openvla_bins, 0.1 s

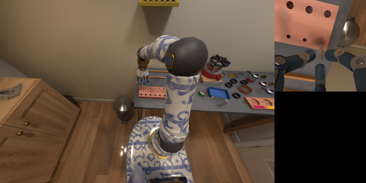R 37 -73 729, 0 56 83, -93 -30 20, 18, tips 0 -17 147, 15 9 146, -14 8 146. Base. Camera 672, 0 -56 -83

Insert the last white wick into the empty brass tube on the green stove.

128 129 129 128 128 128 33 128 128 128 128 128 128 128 128 128 128 128 128
